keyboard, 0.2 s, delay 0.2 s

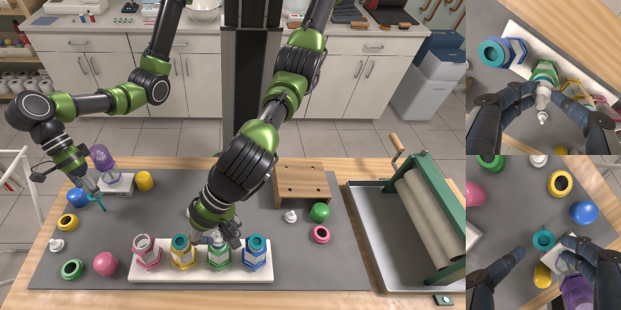R -379 594 402, 0 100 0, -78 0 63, 45, tips 0 -32 146, 12 31 146, -12 31 146. L -26 558 250, 5 100 3, -87 5 -49, 18, tips 0 18 145, 12 -17 146, -12 -18 147. Base. Camera 734, 1 75 66, 100 -2 0

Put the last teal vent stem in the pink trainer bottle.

R> d1 f13 x5 thumb 0 5 0 index 0 -4 0 middle 0 -4 0 L> f6 x15
